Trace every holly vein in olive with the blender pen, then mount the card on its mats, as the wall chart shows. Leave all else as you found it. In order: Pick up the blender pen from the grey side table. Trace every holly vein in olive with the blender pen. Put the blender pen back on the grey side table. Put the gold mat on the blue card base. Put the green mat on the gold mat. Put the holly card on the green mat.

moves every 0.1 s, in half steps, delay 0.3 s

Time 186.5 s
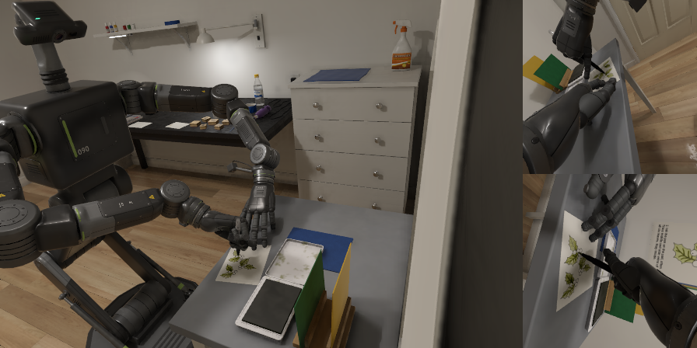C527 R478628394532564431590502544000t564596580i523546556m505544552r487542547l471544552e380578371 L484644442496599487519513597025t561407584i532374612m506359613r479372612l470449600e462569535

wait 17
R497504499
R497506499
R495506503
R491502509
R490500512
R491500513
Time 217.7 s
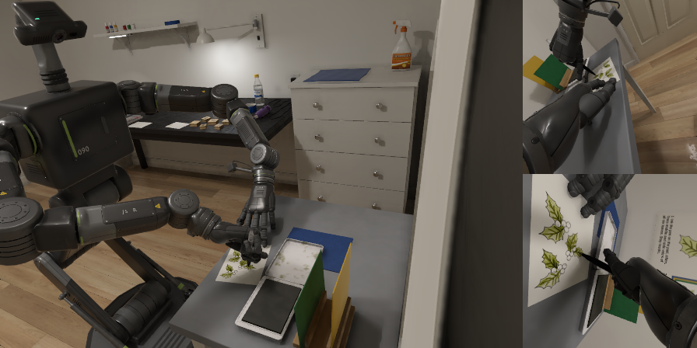C527 R486629383532565431590502544000t564596580i523546556m505544552r487542547l471543552e381577371 L484644442496599487519513597025t561407584i532374612m506359613r479372612l470449600e462569535

R501492497i500502499m500502500r500502499
R479492506
R460494514r500501498
R465502511
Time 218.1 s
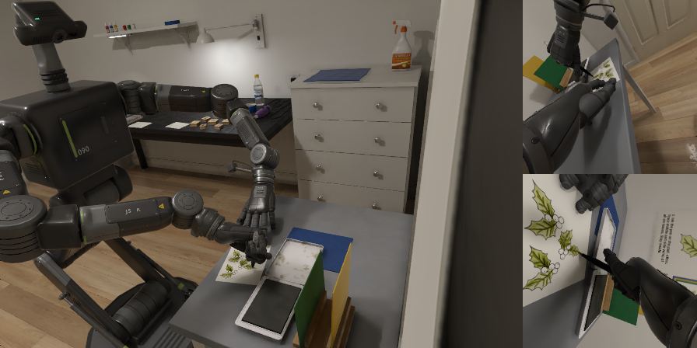C527 R488629382532565431590502544000t564596580i523546556m505544553r487542548l471543552e382576372 L484644442496599487519513597025t561407584i532374612m506359613r479372612l470449600e462569535

R484506504
R500506496i500501500m500501500r500501502l500500501
R506500490m500502499r500501499l500500499
R506496490r500502498
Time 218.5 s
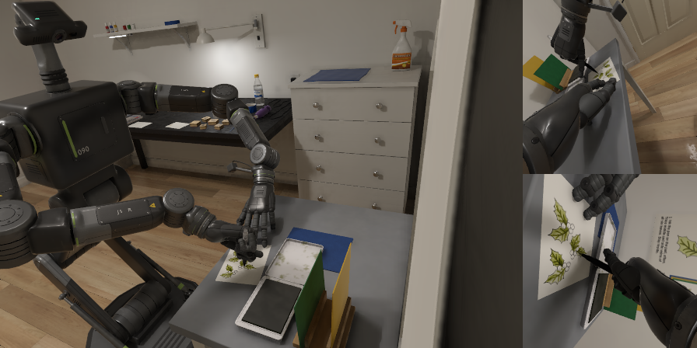C527 R482629384533565431590502544000t564596580i523546556m505544553r487542547l471543552e379577370 L484644442496599487519513597025t561407584i532374612m505359613r479372612l470449600e462569535

R504492494
R501488497
R502484495
R513466478l500501499e507474496
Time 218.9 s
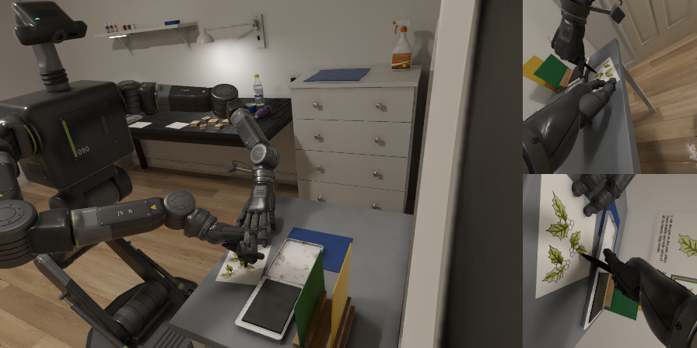C527 R484629383532565431590502544000t564596580i522546556m505544553r487542547l471543551e379577370 L484644442496599487519513597025t561407584i532374612m506359613r479372612l470449600e462569535

R529452456e513462498
R542462436e518468504
R549484428e522482513
R548506426m500501500r500501502l500500501
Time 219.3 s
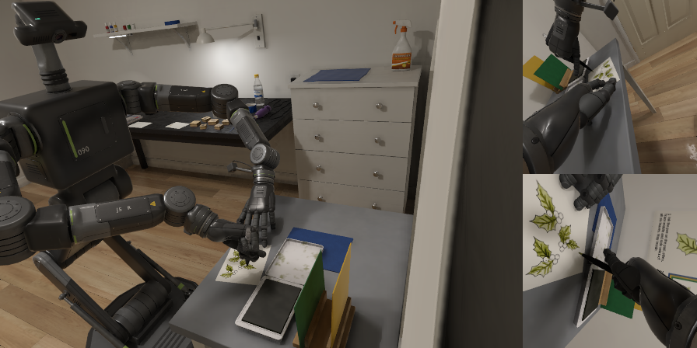C527 R486624379532564431590502544000t564596580i522546556m505544553r487542546l471543551e379575369 L484644442496599487519513597025t561407584i532374612m506359613r479372612l470449600e463569535

R544514433
R528518457r500501501
R510514484r500501500
R499508498i501502499m500502499r500501497l500501498
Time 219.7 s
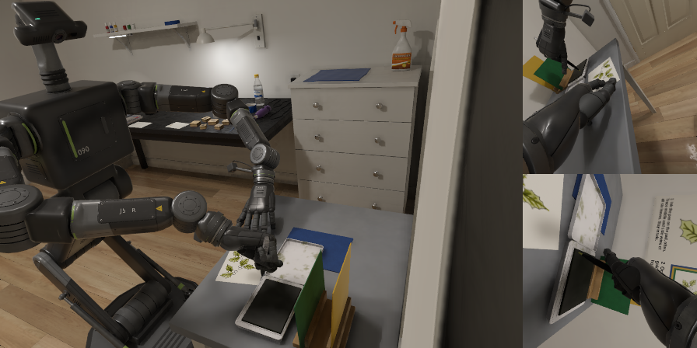C527 R495622365532565431590502544000t564596580i522546556m505544553r488542548l471543551e384570372 L484644442496599487519513597025t561407584i532374612m506359613r479372612l470449600e462569535

hold
hold
hold
hold
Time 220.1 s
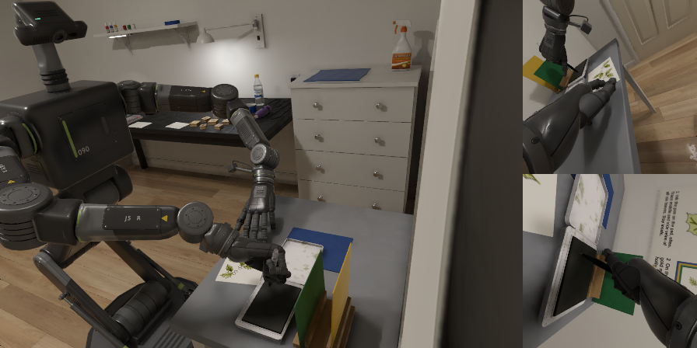C527 R498624362532565431590502544000t564596580i523546556m505544553r488542547l471543551e386571374 L484644442496599487519513597025t561407584i532374612m506359613r479372612l470449600e463569535

Ri500501500m500501500r500501502l500500501
hold
Ri500501499r500501501
Ri500501499r500501500
Ri500502499m500503499r500502497l500501498
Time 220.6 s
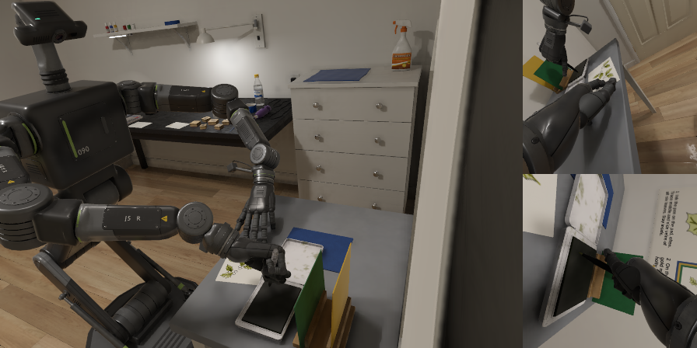C527 R498625362532565431590502544000t564596580i523546556m505544553r488542547l471543551e386571374 L484644442496599487519513597025t561407584i532374612m506359613r479372612l470449600e463569535

hold
hold
hold
R498490501l500501499
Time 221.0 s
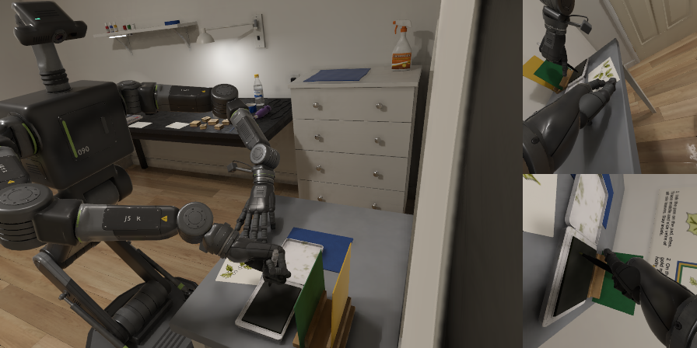C527 R498625362532565431590502544000t564596580i523546556m505544553r488542548l471543551e386571374 L484644442496599487519513597025t561407584i532374612m506359613r479372612l470449600e463569535

R494482505
R480480530
R462484557
R448490575
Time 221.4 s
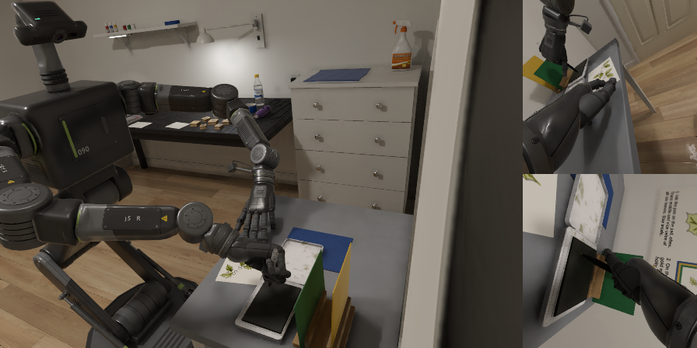C527 R498624362532565431590502544000t564596580i523546556m505545553r488542546l471543550e386571374 L484644442496599487519513597025t561407584i532374612m506359613r479372612l470449600e463569535

R448498578e478506484
R450520574e486514494
R457536562
R474534538
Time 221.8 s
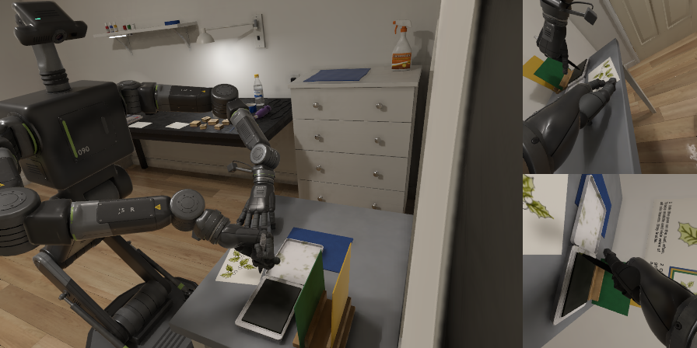C527 R492621371533565431590502544000t564596580i523546556m505545553r488542546l471543550e382571370 L484644442496599487519513597025t561407584i532374612m506359613r479372612l470449600e463569535

R489522514
R499508503
hold
R498500501
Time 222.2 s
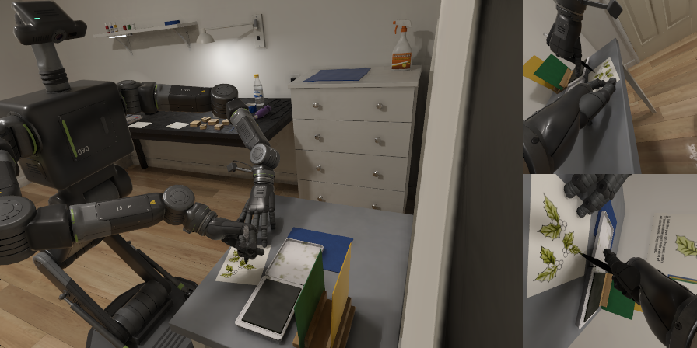C527 R483627384533565431590502544000t564596580i523546556m505545553r488542546l471543550e379575370 L484644442496599487519513597025t561407584i532374612m506359613r479372612l470449600e462569535

hold
hold
hold
hold
hold
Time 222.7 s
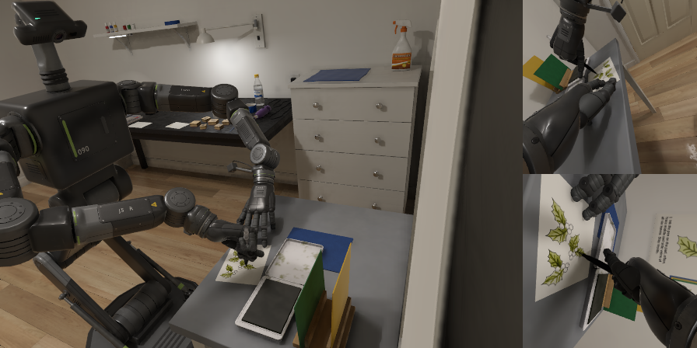C527 R483628384532565431590502544000t564596580i523546556m505545553r488542546l471543550e379576370 L484644442496599487519513597025t561407584i532374612m506359613r479372612l470449600e462569535

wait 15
R498502501
R500506500
R506504504
R512500505
R509496504
R504492500
R499492494
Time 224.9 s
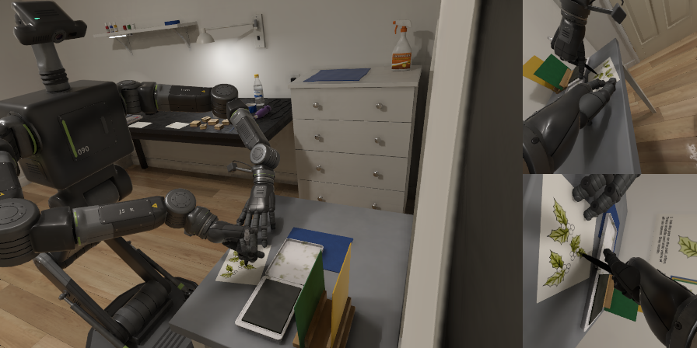C527 R484629384532565431590502544000t564596580i523546556m505545553r488542546l471543550e380577371 L484644442496599487519513597025t561407584i532374612m506359613r479372612l470449600e462569535

R495494491
R494502492
R496506497
R503506501
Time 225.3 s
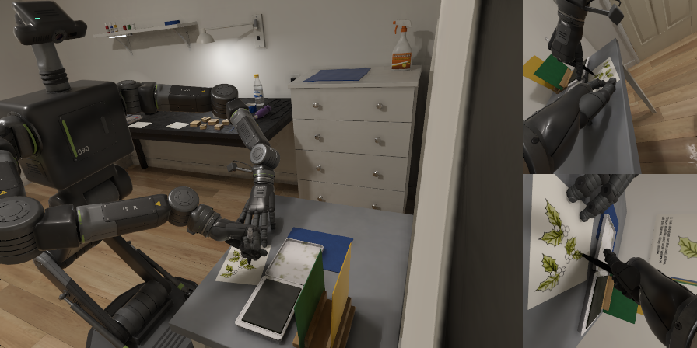C527 R485628385532565431590502544000t564596580i523546556m505545553r488542546l471543550e381576371 L484644442496599487519513597025t561407584i532374612m506359613r479372612l470449600e462569535

R509500504
R509496504
R506492504
R499492498
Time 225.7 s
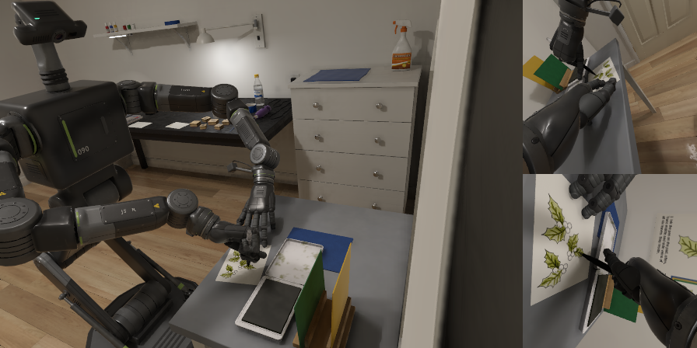C527 R485629384532565431590502544000t564596580i523546556m505545553r488542546l471543550e380577371 L484644442496599487519513597025t561407584i532374612m506359613r479372612l470449600e462569535

R492494493
R491500491
R496506496
R501506493
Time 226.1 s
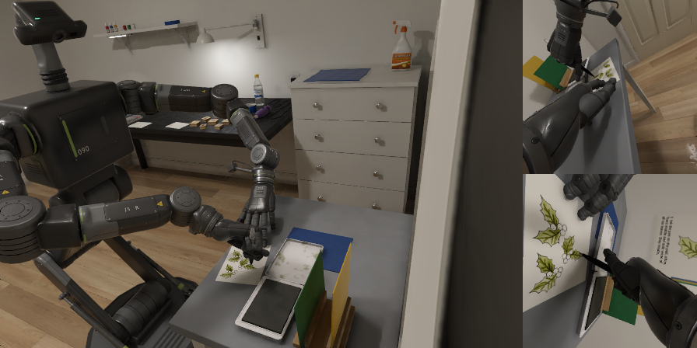C527 R486628384532565431590502544000t564596580i523546556m505545553r488542546l471543550e382576372 L484644442496599487519513597025t561407584i532374612m506359613r479372612l470449600e462569535

R506502490
R506496490
R502492495
R497492504
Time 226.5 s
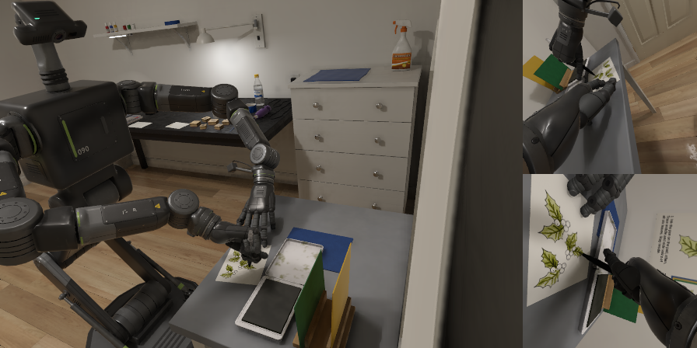C527 R486629383532565431590502544000t564596580i523546556m505545553r488542546l471543550e381577371 L484644442496599487519513597025t561407584i532374612m506359613r479372612l470449600e462569535

R494494510
R494500510
R497506504
R504506500
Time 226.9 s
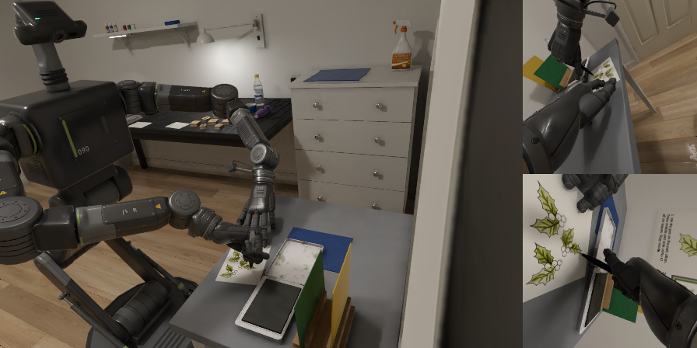C527 R486628382532565431590502544000t564596580i523546556m505545553r488542546l471543550e381576371 L484644442496599487519513597025t561407584i532374612m506359613r479372612l470449600e462569535

R509502500
R507496501
R504490500
R502488499
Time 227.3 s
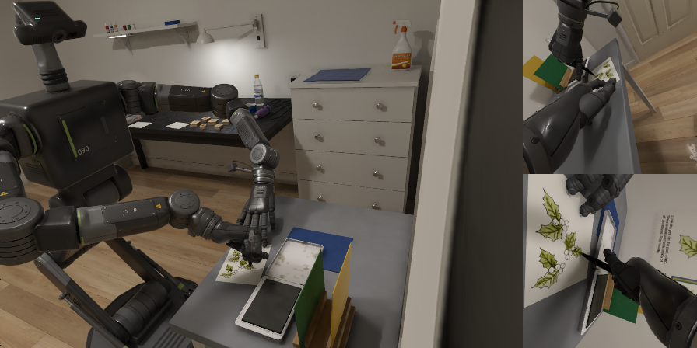C527 R486629383532565431590502544000t564596580i523546556m505545553r488542546l471543550e381577372 L484644442496599487519513597025t561407584i532374612m506359613r479372612l470449600e462569535

R503484496e504486498
R509468478e504474494
R519452454
R528460432
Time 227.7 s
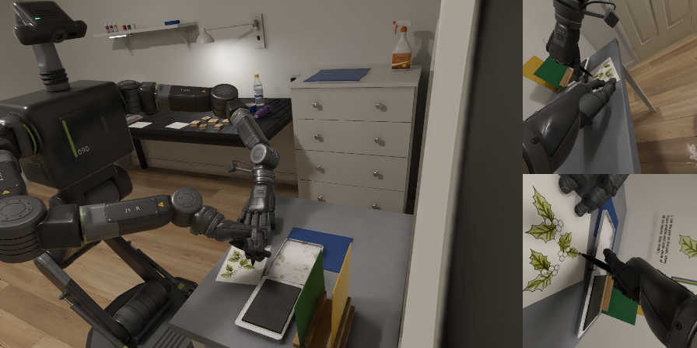C527 R488628383532565431590502544000t564596580i523546556m505545553r488542546l471543550e382576372 L484644442496599487519513597025t561407584i532374612m506359613r479372612l470449600e462569535

R535484424
R535506424
R532516430
R519518454
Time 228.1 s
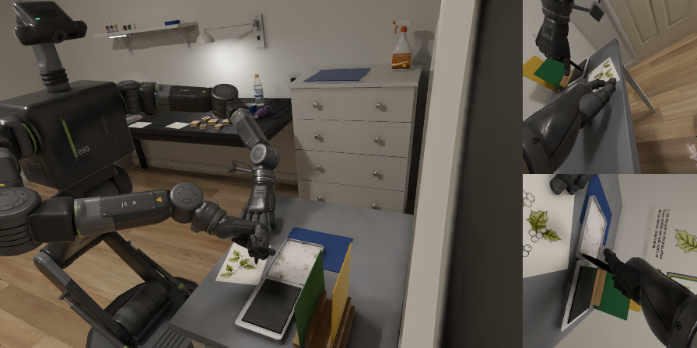C527 R491621375532565431590502544000t564596580i523546556m505545553r488542546l471543550e383571371 L484644442496599487519513597025t561407584i532374612m506359613r479372612l470449600e462569535

R506514481
R499508498
hold
hold
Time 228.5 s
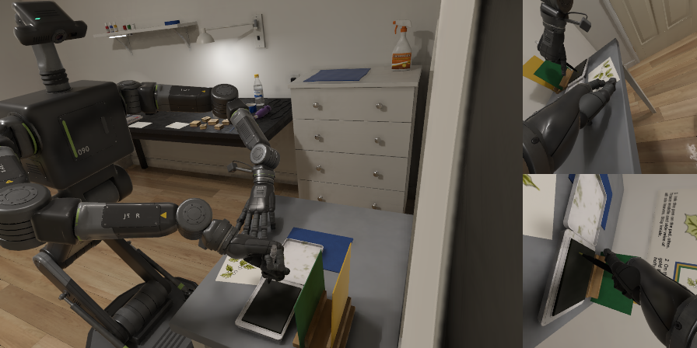C527 R498624362532565431590502544000t564596580i523546556m505545553r488542546l471543550e386571374 L484644442496599487519513597025t561407584i532374612m506359613r479372612l470449600e462569535

hold
R498500501
hold
hold
R498490501
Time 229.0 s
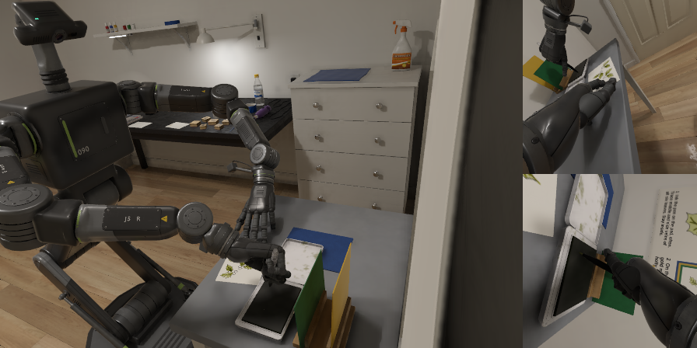C527 R498625362532565431590502544000t564596580i523546556m505545553r488542546l471543550e386572374 L484644442496599487519513597025t561407584i532374612m506359613r479372612l470449600e462569535

R493482504
R467478523
R437484543e453494461
R419490557e445498458
R415498558e449506465
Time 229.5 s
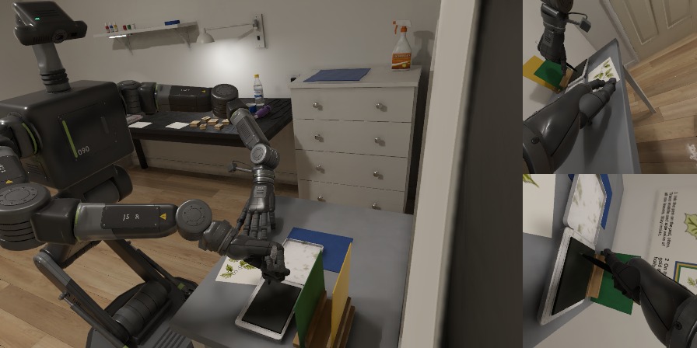C527 R497623362532565431590502544000t564596580i523546556m505545553r488542546l471543550e386571374 L484644442496599487519513597025t561407584i532374612m506359613r479372612l470449600e462569535

R421520556e457520477
R431538550e466528486
R457536531
R483522511
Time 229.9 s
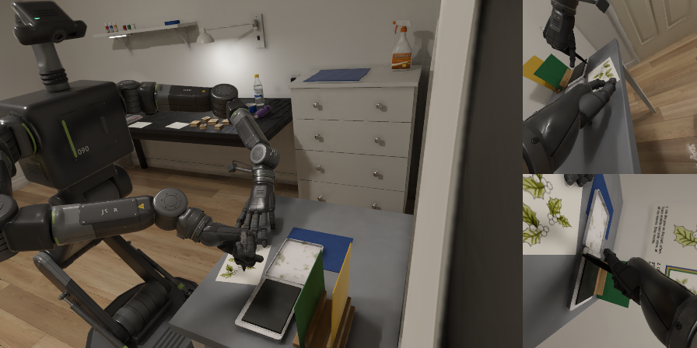C527 R482622373533564431590501544000t564596580i523546556m505545553r488542546l471543550e376571366 L484644442496599487519513597025t561407584i532374612m505359613r479372612l470449600e462569535

hold
hold
hold
hold
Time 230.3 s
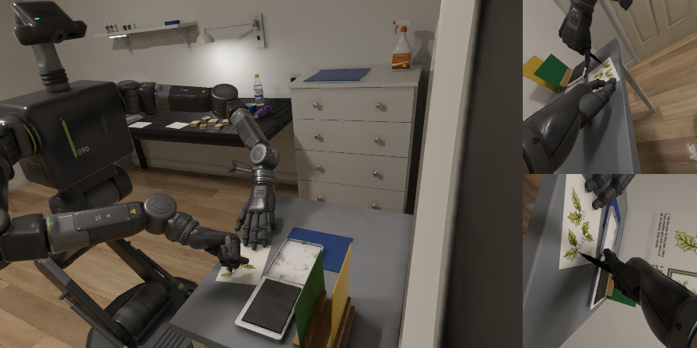C527 R474628379533564431590502544000t564596580i523546556m505545553r488542546l471543550e371575364 L484644442496599487519513597025t561407584i532374612m506359613r479372612l470449600e462569535

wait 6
R498500501
hold
hold
hold
hold
hold
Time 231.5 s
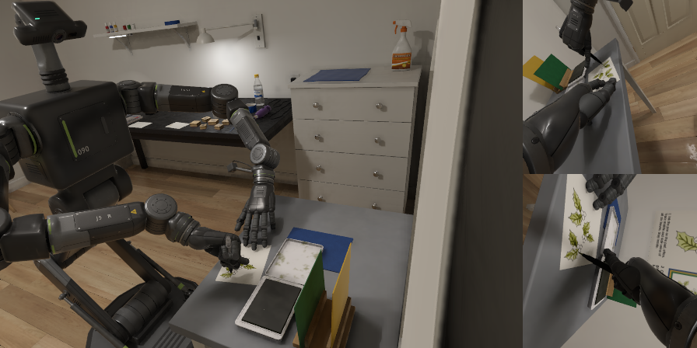C527 R474628379532565431590502544000t564596580i523546556m505545553r488542546l471543550e371576364 L484644442496599487519513597025t561407584i532374612m506359613r479372612l470449600e462569535

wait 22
R500500500
R500504500
R498506501
R496504504
R492500506
R492496506
R495494503
